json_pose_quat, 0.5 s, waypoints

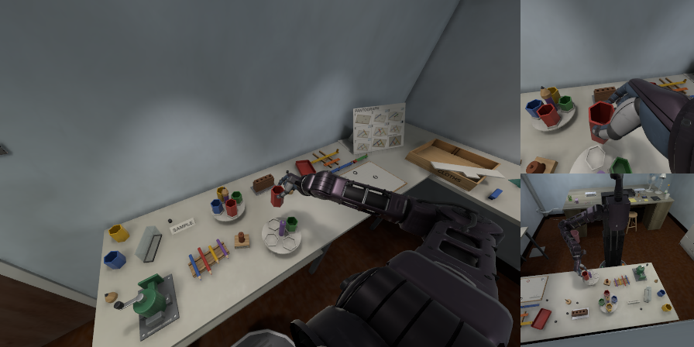R 461 -327 232, 34 48 -81, 82 -58 0, 26, tips 13 12 104, 13 64 106, 5 37 53, -8 35 48, -18 35 43. Base. Head -31 42. Camera 121 -46 710, 64 -38 -67, -51 -86 0
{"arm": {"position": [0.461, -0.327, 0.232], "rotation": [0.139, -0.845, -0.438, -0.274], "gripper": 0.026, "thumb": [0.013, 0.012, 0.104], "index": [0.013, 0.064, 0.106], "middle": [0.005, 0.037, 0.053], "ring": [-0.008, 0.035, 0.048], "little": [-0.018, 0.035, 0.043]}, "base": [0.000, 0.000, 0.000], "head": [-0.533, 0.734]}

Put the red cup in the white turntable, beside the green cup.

{"arm": {"position": [0.354, -0.315, 0.218], "rotation": [0.107, -0.891, -0.335, -0.288], "gripper": 0.010, "thumb": [0.014, 0.025, 0.102], "index": [0.014, 0.051, 0.103], "middle": [0.005, 0.037, 0.054], "ring": [-0.008, 0.036, 0.047]}}
